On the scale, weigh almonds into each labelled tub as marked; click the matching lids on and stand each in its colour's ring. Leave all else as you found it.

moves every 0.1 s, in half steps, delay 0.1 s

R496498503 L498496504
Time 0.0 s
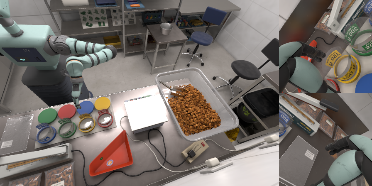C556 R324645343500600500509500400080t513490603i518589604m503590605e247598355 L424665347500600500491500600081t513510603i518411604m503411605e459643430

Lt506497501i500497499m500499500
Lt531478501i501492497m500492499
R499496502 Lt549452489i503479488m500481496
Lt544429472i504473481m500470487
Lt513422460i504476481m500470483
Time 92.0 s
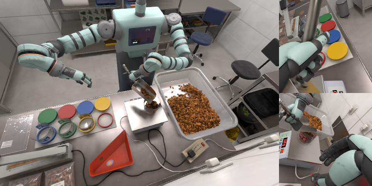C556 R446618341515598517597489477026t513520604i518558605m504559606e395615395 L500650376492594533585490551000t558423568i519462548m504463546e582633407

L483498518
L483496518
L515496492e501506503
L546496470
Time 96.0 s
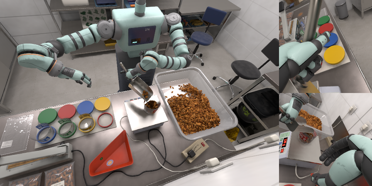C556 R445618341515598516597489477026t513520604i518558605m504559606e395615395 L495650379491594533586490551000t558423568i519462548m504463545e581634407

hold
hold
hold
hold
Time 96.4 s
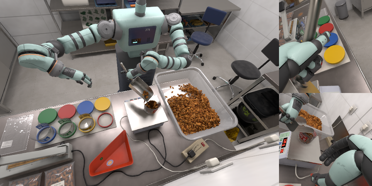C556 R446618341515598517597489477026t513520604i518558605m504559606e395615395 L496650379491594534586491551000t558423568i519462548m504463545e581634407

hold
L532498478
L551498464
L514496496
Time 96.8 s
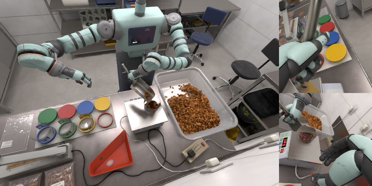C556 R445618341515598516597489477026t513520604i518558605m504559606e395615395 L498651377491594533586490551000t558423568i519462548m504463545e582634407

L465496531e477504497
L462496532e475506496
hold
hold
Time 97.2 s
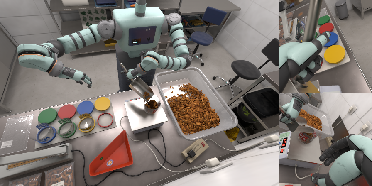C556 R445618341515598517597489477026t513520604i518558605m504559606e395615395 L495651379491594534586490551000t558423568i519462548m504463545e580635407

L504496502
hold
hold
hold
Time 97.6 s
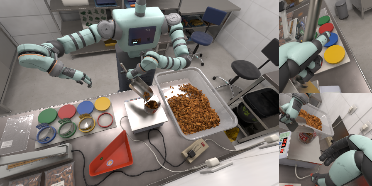C556 R446618341515598517597489477026t513520604i518558605m504559606e395615395 L496651379490594534586491551000t558423568i519462548m504463545e580635407

L531496480
L551496464
L514496494
L465496531
